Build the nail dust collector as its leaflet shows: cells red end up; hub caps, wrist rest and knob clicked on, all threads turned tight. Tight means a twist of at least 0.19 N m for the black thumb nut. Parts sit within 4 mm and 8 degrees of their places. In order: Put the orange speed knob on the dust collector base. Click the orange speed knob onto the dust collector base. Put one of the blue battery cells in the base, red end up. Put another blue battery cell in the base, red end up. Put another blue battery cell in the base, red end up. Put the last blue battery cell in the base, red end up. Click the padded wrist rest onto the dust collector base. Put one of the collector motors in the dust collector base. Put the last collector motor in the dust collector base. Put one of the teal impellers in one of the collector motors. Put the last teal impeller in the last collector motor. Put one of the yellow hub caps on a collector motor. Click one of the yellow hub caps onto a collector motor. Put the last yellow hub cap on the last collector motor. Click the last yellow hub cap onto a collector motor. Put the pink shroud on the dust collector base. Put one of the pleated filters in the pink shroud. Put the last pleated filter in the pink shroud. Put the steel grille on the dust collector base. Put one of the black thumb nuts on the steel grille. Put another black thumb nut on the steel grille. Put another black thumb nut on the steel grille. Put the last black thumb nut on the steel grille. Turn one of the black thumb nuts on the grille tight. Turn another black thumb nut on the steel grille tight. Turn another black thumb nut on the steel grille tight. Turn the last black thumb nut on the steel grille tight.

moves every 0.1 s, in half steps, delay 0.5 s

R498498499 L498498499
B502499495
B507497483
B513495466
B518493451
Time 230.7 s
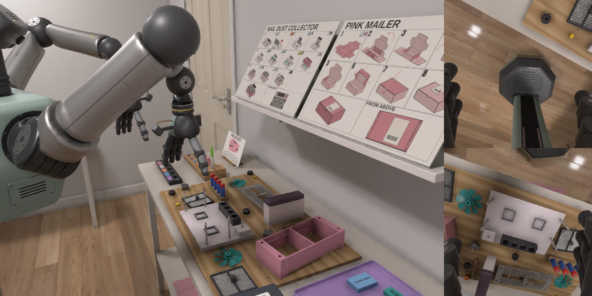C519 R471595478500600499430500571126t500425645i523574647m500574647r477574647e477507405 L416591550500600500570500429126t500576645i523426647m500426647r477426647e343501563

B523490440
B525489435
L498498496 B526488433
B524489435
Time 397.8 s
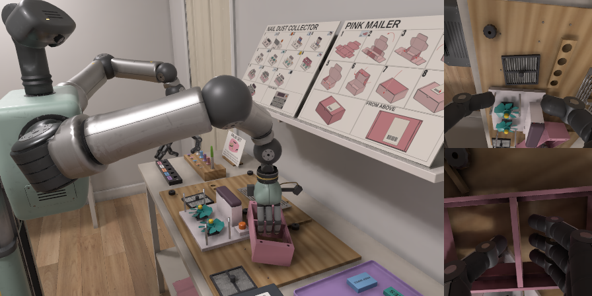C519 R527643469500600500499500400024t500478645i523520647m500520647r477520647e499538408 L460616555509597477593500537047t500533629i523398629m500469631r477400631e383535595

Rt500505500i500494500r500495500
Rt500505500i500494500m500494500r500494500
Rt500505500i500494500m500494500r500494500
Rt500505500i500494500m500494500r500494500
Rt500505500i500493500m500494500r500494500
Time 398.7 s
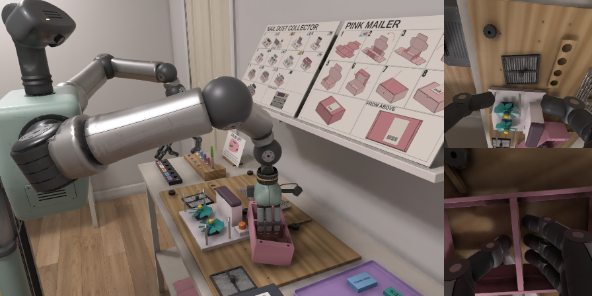C519 R527643469500600500499500400009t500485645i523512647m500512647r477512647e499538408 L460616555509597477593500537047t500533629i523398629m500469631r477400631e383535595

Rt500530480i500483491m500484491r500485491
R499488497t500529481i500484492r500485492
R499470497t500529482i500483492m500484492r500484492
R498454499
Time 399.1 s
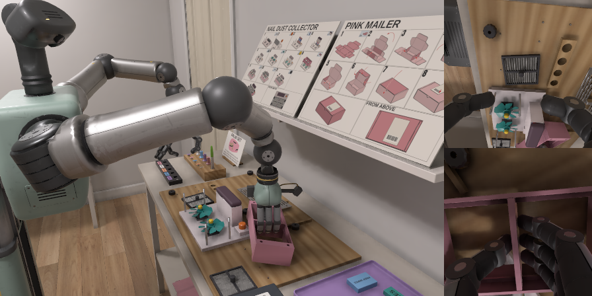C519 R527643469500600500499500400003t500487646i523508648m500508648r477508647e499538408 L460616555509597477593500537047t500533629i523398629m500469631r477400631e383535595

R497446498t500528483
R497444498
R498444499
R499444497
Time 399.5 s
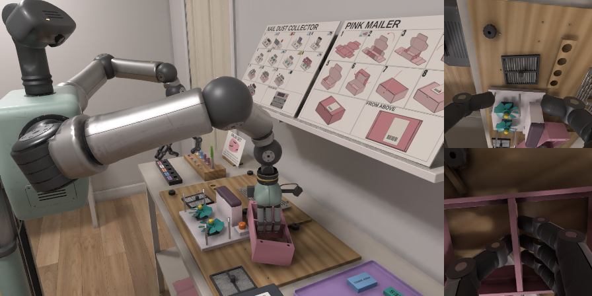C519 R527642469500600500499500400000t500490644i523507646m500507646r477507646e499537408 L460616555509597477593500537047t500533629i523398629m500469631r477400631e383535595

R497446498500498500500
R490448501
R480450507500496500500
R466456515501492498500
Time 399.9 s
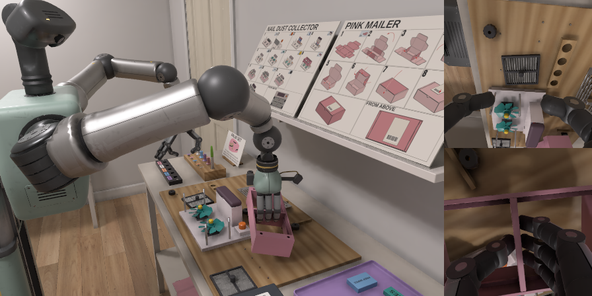C519 R527631469500600500499500400000t500490644i523507647m500507647r477507646e497530406 L460616555509597477593500537047t500533629i523398629m500469631r477400631e383535595

R446466524501486498500
R428480531501482498500
R412490538501480498500e490482524
R407496543499478497500
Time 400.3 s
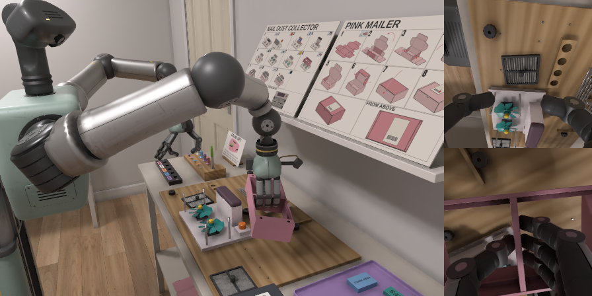C519 R526620470500600500500500400000t500490644i523507647m500507647r477507646e495525405 L460616555509597477593500537047t500533629i523398629m500469631r477400631e383535595

R403498545499476497500
R404498543501476498500
R405498542501478498500
R416500536501480498500
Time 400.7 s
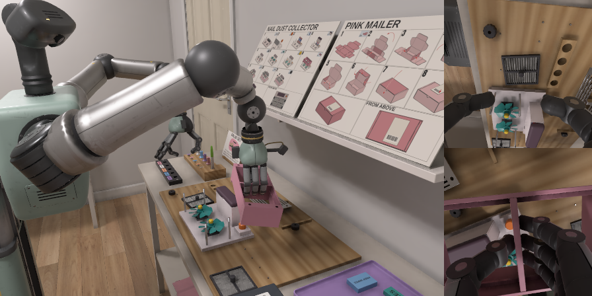C519 R513614476501600501511501401000t500490644i523507647m500507647r477507646e492520407 L460616555509597477593500537047t500533629i523398629m500469631r477400631e383535595

R435506527503484499500
R458516517502490501500
R480526507
R495524501
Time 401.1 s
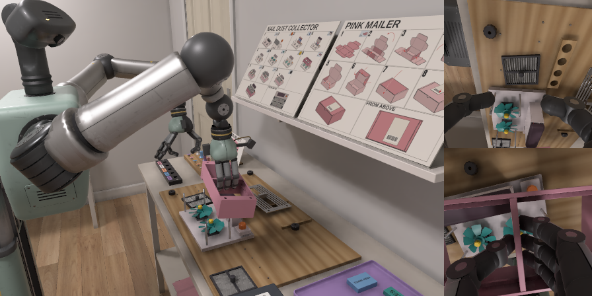C519 R493614486504600501528500404000t500490644i523507647m500507647r477508646e490518416 L460616555509597477593500537047t500533629i523398629m500469631r477400631e383535595

R499512497
hold
hold
hold
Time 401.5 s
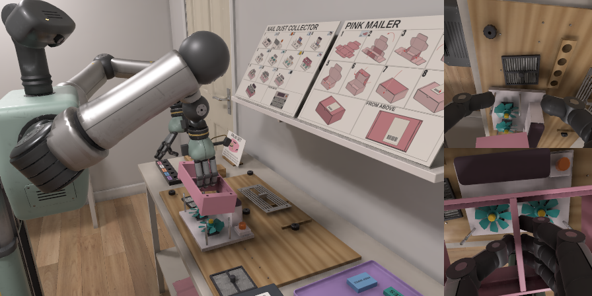C519 R480617491504600502538500407000t500490644i523507647m500507647r477507646e490519422 L460616555509597477593500537047t500533629i523398629m500469631r477400631e383534595

R499500497497502498500
R501504498492502498500
R498504499494502499500
hold
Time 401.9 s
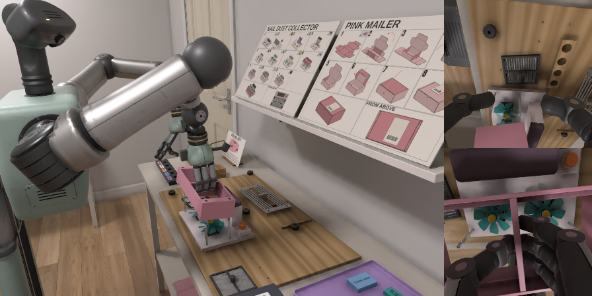C519 R480620491504600502538500407000t500490644i523507647m500507647r477508646e490520422 L460616555509597477593500537047t500533629i523398629m500469631r477400631e383535595

hold
hold
hold
hold
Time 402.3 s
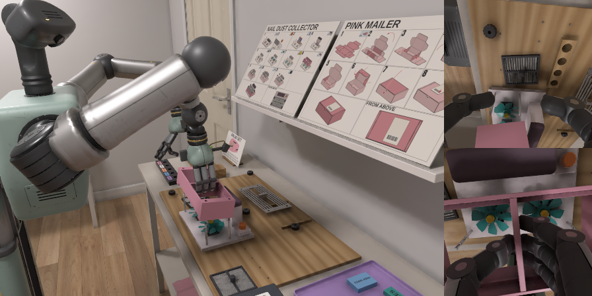C519 R481621492505600498537497407000t500490644i523507647m500507647r477508646e490520426 L460616555509597477593500537047t500533629i523398629m500469631r477400631e383535595

R499502497
R499506497
R499510497
R499510497
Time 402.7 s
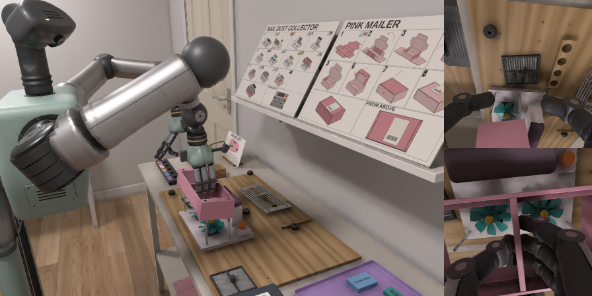C519 R480621491505600498536496407000t500490644i523507647m500507647r477508646e490520426 L460616555509597477593500537047t500533629i523398629m500469631r477400631e383534595

R498510496
R498508496500500500500
R499512497
R499498497500500500500
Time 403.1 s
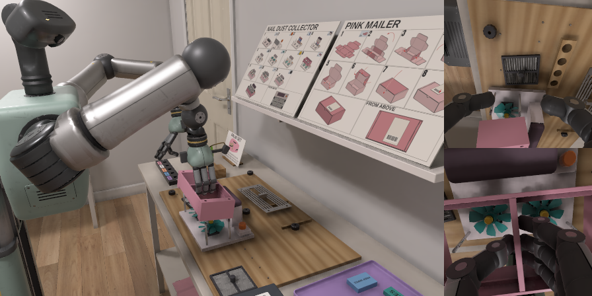C519 R480622491505600498536496407000t500490644i523507647m500507646r477508646e490521426 L460616555509597477593500537047t500533629i523398629m500469631r477400631e383535595

hold
hold
hold
hold
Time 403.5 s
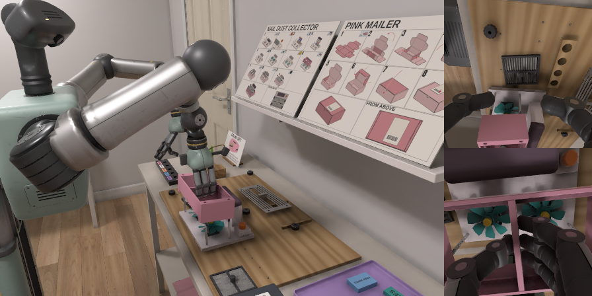C519 R481624491506600498536496407000t500490644i523507646m500507646r477508647e490522427 L459616555509597477593500537047t500533629i523398629m500469631r477400631e383534595

hold
hold
R497500501
R496504500
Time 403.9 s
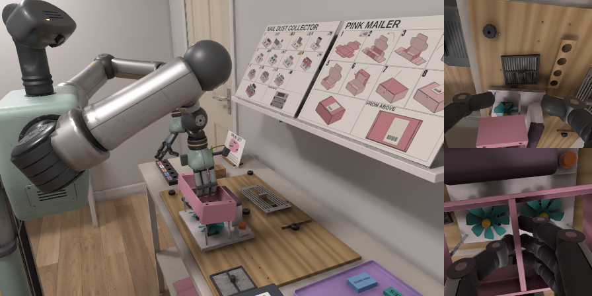C519 R481624491506600498536496407000t500490644i523507646m500507647r477508647e490522426 L460616555509597477593500537047t500533629i523398629m500469631r477400631e383535595

R496506500
R497510501
R497512501
R497512501t500527483m500482491r500482491
R497512498
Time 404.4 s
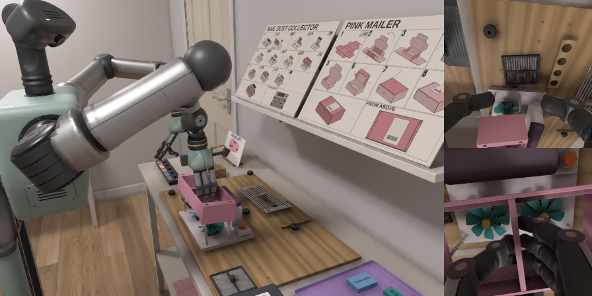C519 R481624491506600498536496407000t500490644i523507646m500507647r477508647e490522427 L460616555509597477593500537047t500533629i523398629m500469631r477400631e383535595

R496510495
R496510495
R497510498
R497512498
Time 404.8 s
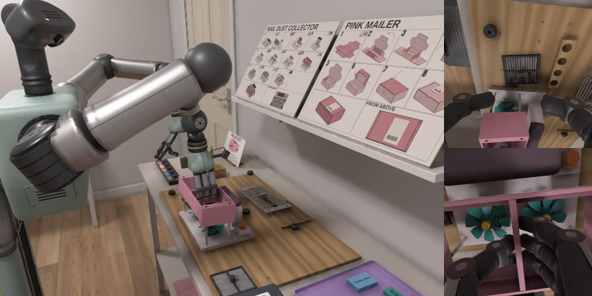C519 R481627492506600498536496407000t500490644i523507646m500507647r477508647e491524427 L460616555509597477593500537047t500533629i523398629m500469631r477400631e383535595

R498512496
R498512496
R498510496
R499510497i500484493
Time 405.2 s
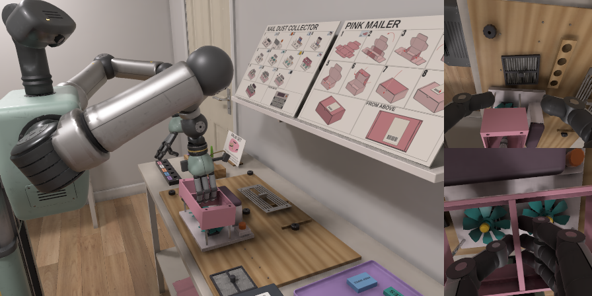C519 R481629492507600498536496407000t500490644i523507646m500507647r477508647e491525428 L460616555509597477593500537047t500533629i523398629m500469631r477400631e383535595

R499510497
R498512499
R498512499
R499512497
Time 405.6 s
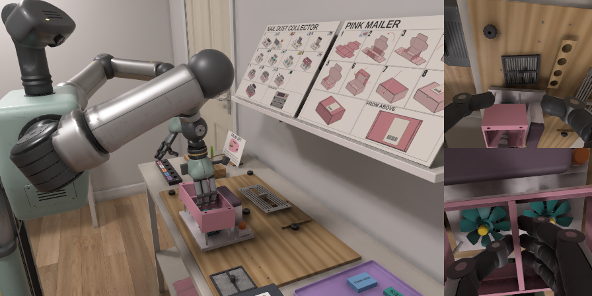C519 R481632491507600498536496407000t500490644i523507646m500507646r477508647e492527429 L460616555509597477593500537047t500533629i523398629m500469631r477400631e383535595

R499510497
R501510498
R501512498
R501512498
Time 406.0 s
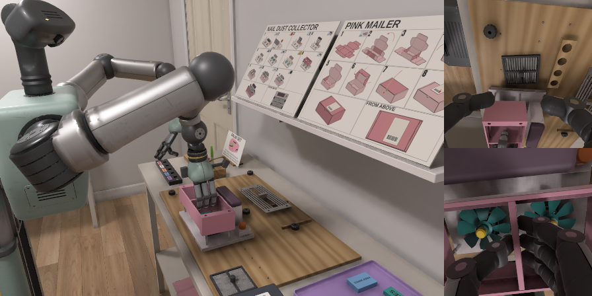C519 R480634491507600498536496407000t500490644i523507646m500507646r477508647e492529429 L460616555509597477593500537047t500533629i523398629m500469631r477400631e383535595

R501510498
R501510498
R501510498
R501508498
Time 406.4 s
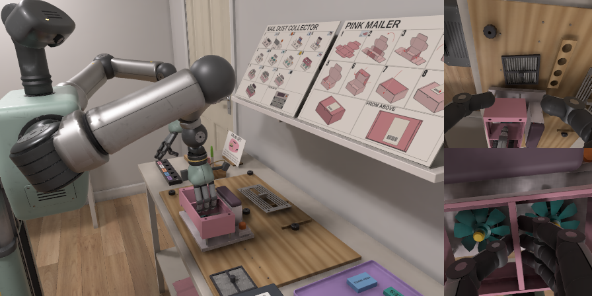C519 R480637491507600498536496407000t500490644i523507646m500507646r477508647e493530430 L459616555509597477593500537047t500533629i523398629m500469631r477400631e383535595

R501504498
hold
hold
hold
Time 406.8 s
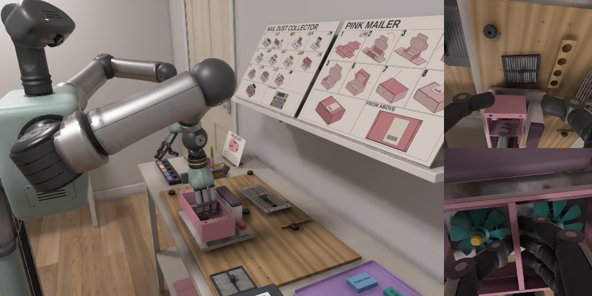C519 R480639491507600498536496407000t500490644i523507646m500507646r477508647e493532431 L460616555509597477593500537047t500533629i523398629m500469631r477400631e383535595

R500504500
R500508500501500498500
R498510499502500497500
R498508499
R499506497
R499502497502500501500
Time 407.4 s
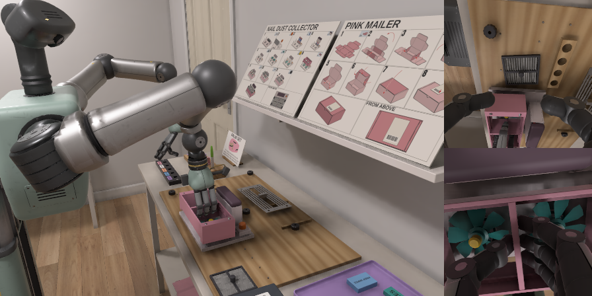C519 R480640491507600498536496407000t500490644i523507646m500507646r477508647e493532431 L460616555509597477593500537047t500533629i523398629m500469631r477400631e383535595

hold
Ri500485493r500481490
hold
Lt500504505m500496505
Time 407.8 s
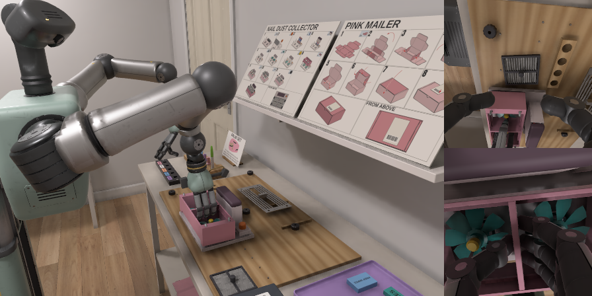C519 R480642491509600499536495407000t500490644i523507646m500507646r477508647e493533432 L460616555509597477593500537047t500533629i523398629m500469631r477400631e383535595

Lt500515513m500484513
Lt500529517m500468516
Lt500536512m500465511
Lt500527506m500476505
Lt500519499m500486500
hold
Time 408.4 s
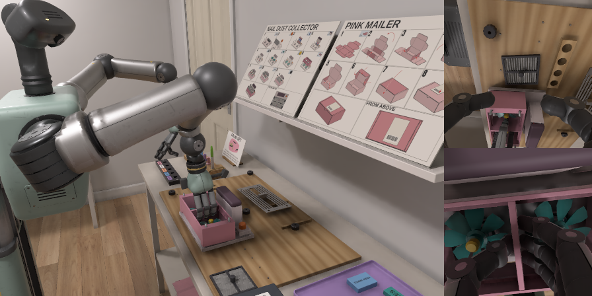C519 R480642491509600499536496407000t500490644i523507646m500507646r477508647e493533431 L460616555509597477593500537050t500535631i523398629m500467633r477400631e383535595

hold
Rt500523487i500488495m500486493r500485492 L505514484503498502500t500500499m500501500r500498498
Rt500509496i500495499m500494498r500494498 L514534469510494503500t500495500m500505500
Rt500499500i500500501m500501500r500501500 L525558450518490506500t500492500m500508500
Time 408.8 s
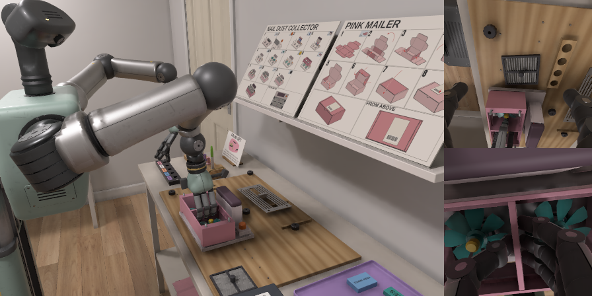C519 R480642491509600499536496407000t500490644i523507646m500507646r477508647e493533431 L460616555509597477593500537122t500570647i523398629m500430647r477400631e383535595

Ri500501500 L533574436521488508500t500490500m500510500
Rm500501500 L535582430522488511500t500489500m500510500
R500498500500500500500t500500499i500501499r500501500 L532578435520488510500t500491499m500510499e621510442
R498494499t500498499i500502499m500502499r500502499 L520564454515492506500t500493499m500510499
